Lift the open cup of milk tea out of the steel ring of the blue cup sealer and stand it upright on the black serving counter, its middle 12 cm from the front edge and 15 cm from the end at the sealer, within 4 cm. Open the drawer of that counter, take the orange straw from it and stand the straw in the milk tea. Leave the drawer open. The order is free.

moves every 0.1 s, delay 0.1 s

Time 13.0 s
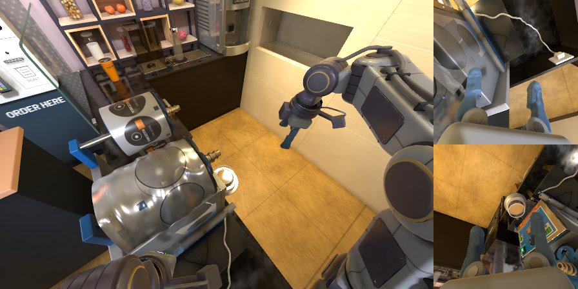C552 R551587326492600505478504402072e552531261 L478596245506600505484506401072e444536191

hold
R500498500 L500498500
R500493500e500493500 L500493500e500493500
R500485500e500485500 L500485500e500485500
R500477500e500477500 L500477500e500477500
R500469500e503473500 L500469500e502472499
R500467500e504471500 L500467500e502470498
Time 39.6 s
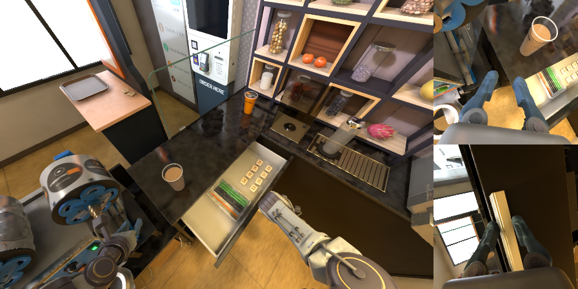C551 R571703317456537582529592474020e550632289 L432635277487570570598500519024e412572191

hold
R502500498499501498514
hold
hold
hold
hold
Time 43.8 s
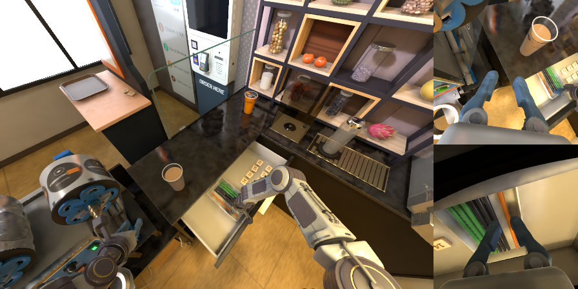C551 R524720309484599504434493425015e557610303 L432635277487570570598500519024e412572191

hold
R500500500
hold
R500501499
R500507499499500500500
R500514499499500499500
R500520499498500499500
R500523499498500498500
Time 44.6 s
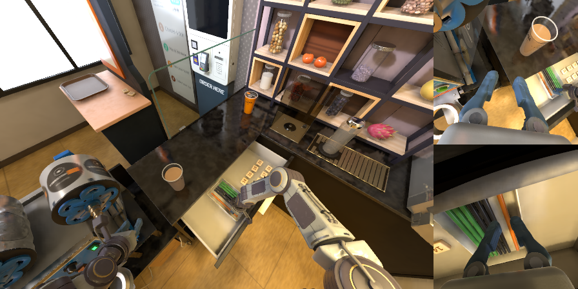C551 R524722309485599503434492425015e556612302 L432635277487570570598500519024e412572191

R500524499
R500525499
R500523499
R499521499
R499514500
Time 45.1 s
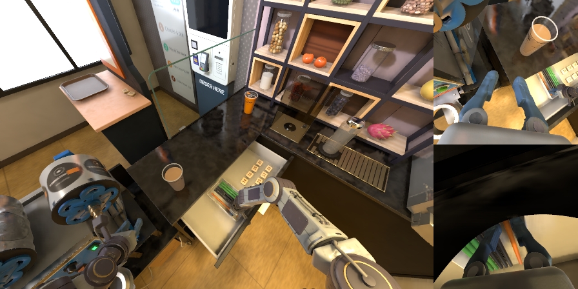C551 R524732309487599501434492426015e552621297 L432635277487570570598500519024e412572191

hold
R500503500
R500501500500500500492
hold
hold
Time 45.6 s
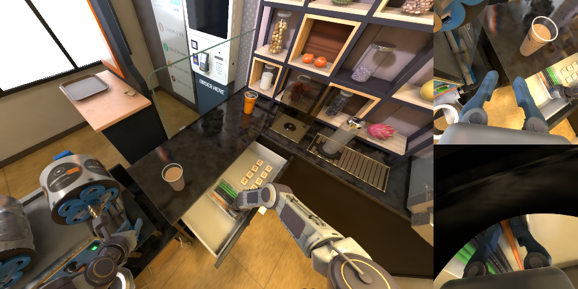C551 R524735309487599501434492426015e551624295 L432635277487570570598500519024e412572191

hold
hold
R500500500500500500496
hold
hold
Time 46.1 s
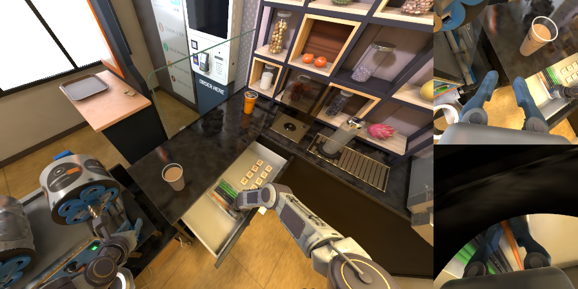C551 R524735309487599501434492426010e551624295 L432635277487570570598500519024e412572191

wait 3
R500491500
R500481500500499499500
R500468501501497498500
R499459501502495497500
R497459502505490495500
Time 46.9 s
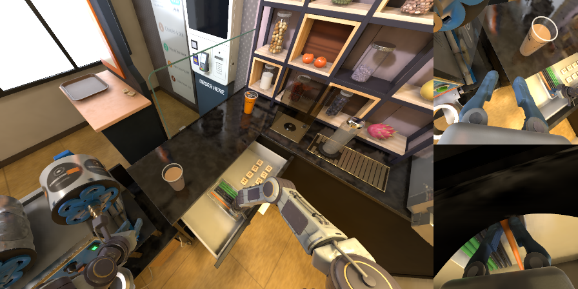C551 R524727309488599502435494424010e552616300 L432635277487570570598500519024e412572191

R495464503508486494500
R494472503509483493500
R493477504510482493500e481477503
R493480504510481493500
R492480504511481493500
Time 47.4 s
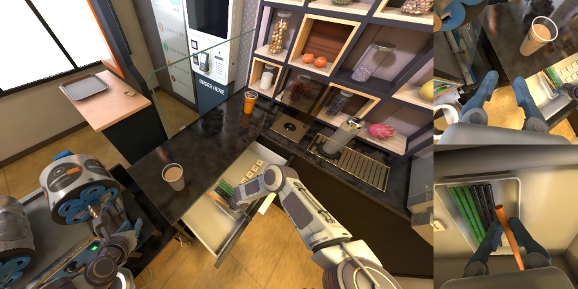C551 R522716310494599511451506413010e550607303 L432635277487570570598500519024e412572191

R492481504511481492500
R491481504511481492500
R491481505511482492500
R491481505511482492500
R492481505511482491500
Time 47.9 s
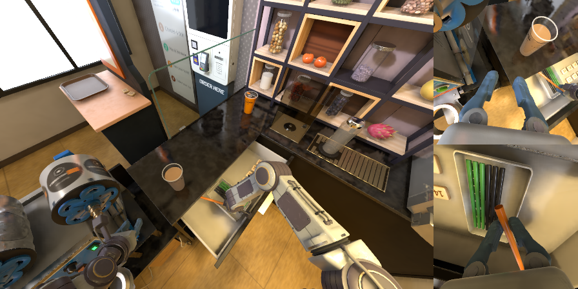C551 R519709311499597525476524406010e542600302 L432635277487570570598500519024e412572191

R492481504511482491500
R492481504511482490500
R491481504511482490500
R491481504511483490500
R491481504511483490500
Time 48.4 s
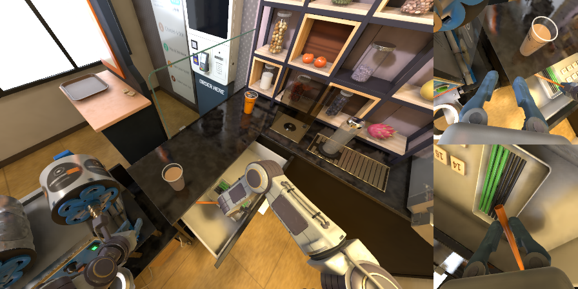C551 R515701313503592539503539408010e533595299 L432635277487570570598500519024e412572191

R491480504511483490500
R491481504511483489500
R491480505511484489500
R492481504511484488500
R492481504511485488500
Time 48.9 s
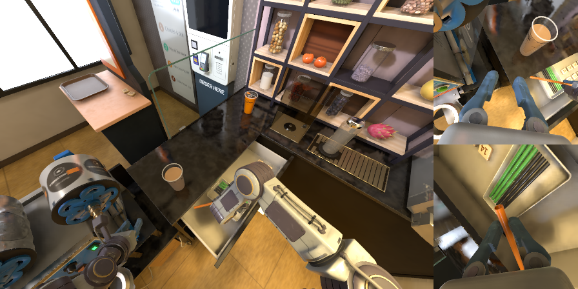C551 R512693315505585553529549418010e525591294 L432635277487570570598500519024e412572191

R492483504511486489500
R493486503509489491500
R495489502507492493500
R497493501504495496500
hold
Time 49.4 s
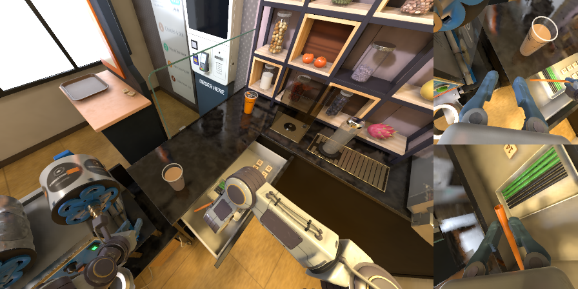C551 R509688316506577564548554431010e519589289 L432635277487570570598500519024e412572191

hold
hold
R497493501501497499500
R493485503501493497500
R487473504502488495500
R482463506502484493500
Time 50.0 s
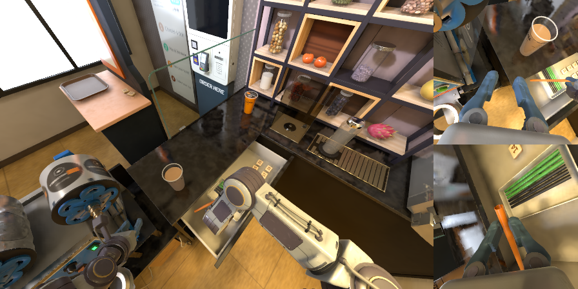C551 R508685316504576565552554434010e518588288 L432635276487570570598500519024e412572191

R477454507503481491500
R474449508504479490500
R472447509505477490500
R472447509506477490500
R471447510506477490500
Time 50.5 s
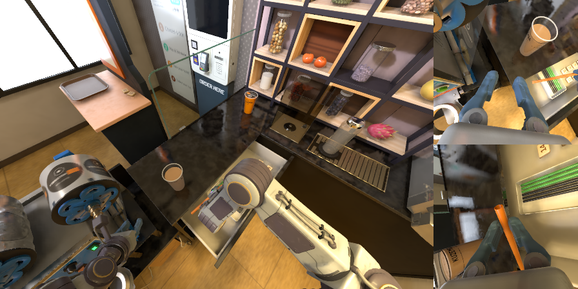C551 R500668319496573568572549452010e517572285 L432635277487570570598500519024e412572191

R471447509507477490500
R470447509507477490500
R470448510508477490500
R469449510509478490500
R469450511510478490500
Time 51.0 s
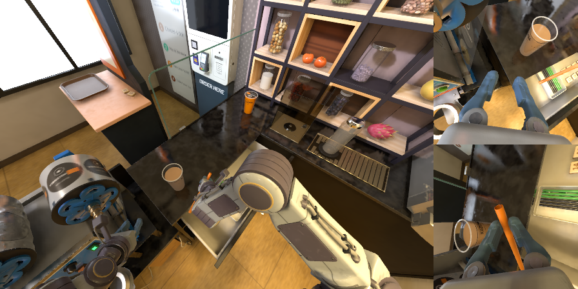C551 R488647322483568571589541482010e521556278 L432635277487570570598500519024e412572191

R468452511510478491500
R467453511511478491500
R467454512511478492500
R466455512512478492500
R465458513513478493500
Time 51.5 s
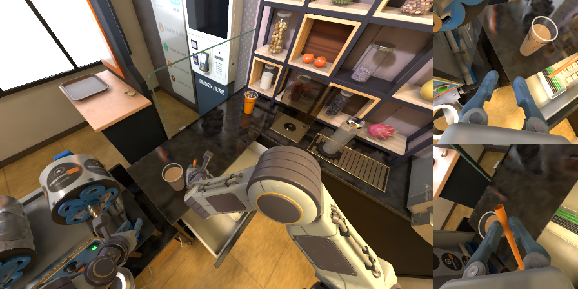C551 R476629326470561573595529514010e524547272 L432635277487570570598500519024e412572191

R464460513514478493500
R464463513514479494500
R463465514515479496500
R461469515516479497500
R461473516516480498500
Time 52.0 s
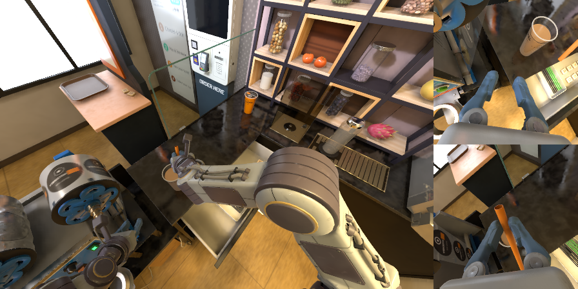C551 R462613331454551573588515545010e525544270 L432635277487570570598500519024e412572191

R461478516516481500500
R463484516515483501500
R469490513513486502500
R477495510510489502500
R486498506
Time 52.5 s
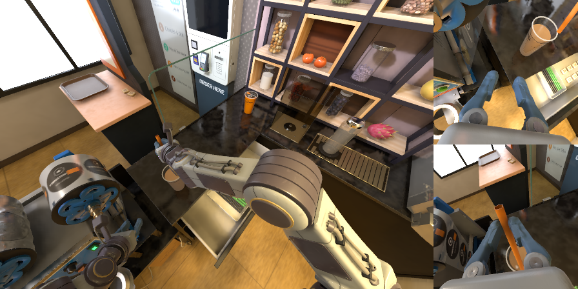C551 R447605338437537568574502567010e522548272 L432635277487570570598500519024e412572191

hold
hold
hold
R500500500
hold
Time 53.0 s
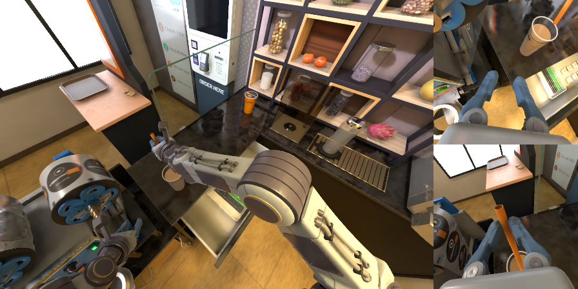C551 R443604339433533566570500571010e521551273 L432635277487570570598500519024e412572191

R500501500
R500510500
R500520500e499510511
R499533499500500501500
R500543498
R500550498
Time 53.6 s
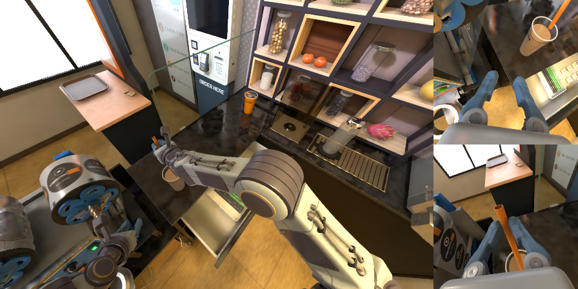C551 R443611339433533566570500571010e521554276 L432635277487570570598500519024e412572191

R501553497
R502553498
R502552497
R502548497e494534511
R502543497e498532513
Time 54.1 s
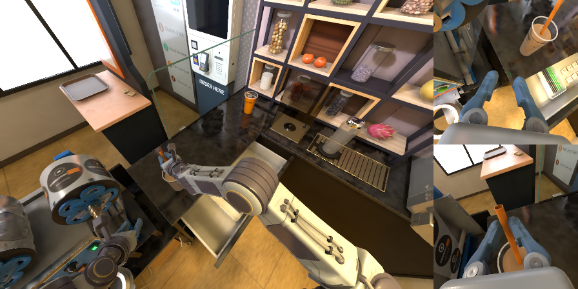C551 R443631338433532566570500571010e516566280 L432636277487570570598500519024e412572191

R502538498e500529511
R502534499
R501530499
R501526499
R501518499
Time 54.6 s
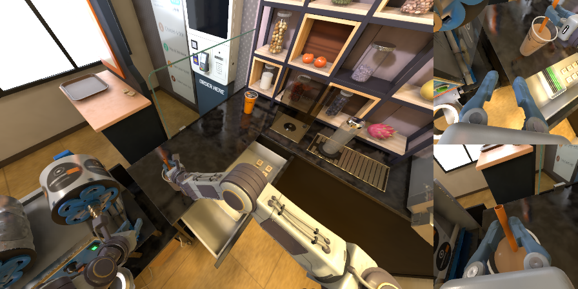C551 R444646338433532566570500571010e515579284 L432635277487570570598500519024e412572191

hold
hold
hold
hold
R500500500500500500520
hold
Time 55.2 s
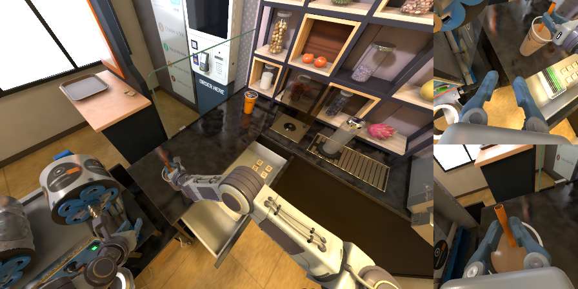C551 R444648337433532566570500571010e514581284 L432635277487570570598500519024e412572191

hold
R500500500
hold
hold
R502497497
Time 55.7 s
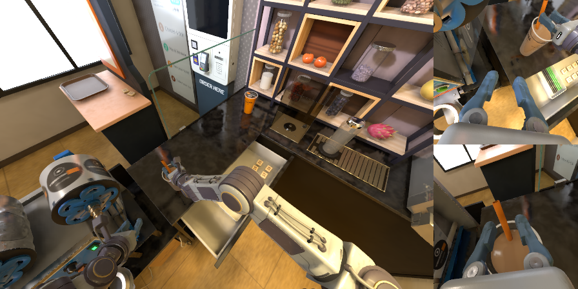C551 R444649337433532566570500571030e514581284 L432635277487570570598500519024e412572191

R507493493
R514486486
R522479479
R529474471
R536472464
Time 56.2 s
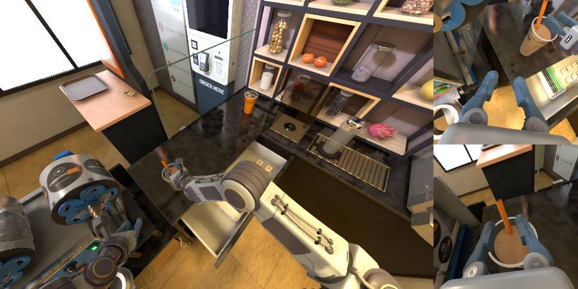C551 R449644333433532566570500571030e516575284 L432635277487570570598500519024e412572191

R538473461
R538476461
R532480467
R525484474
R517489482
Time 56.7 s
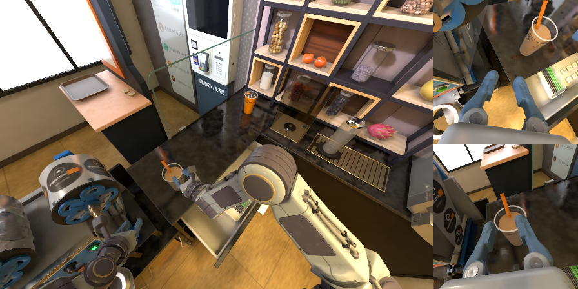C551 R463635319433533566570500571030e523559282 L432635277487570570598500519024e412572190

hold
hold
hold
hold
hold
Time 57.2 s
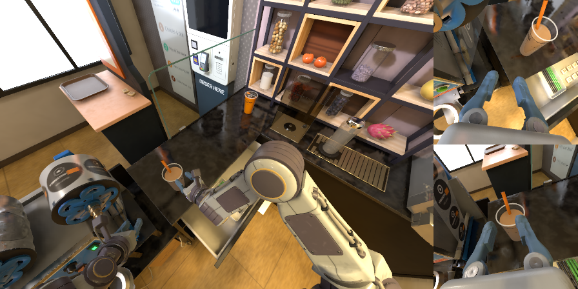C551 R466632315432532566570500571030e525556283 L432635277487570570598500519024e412572191

hold
hold
hold
hold
hold
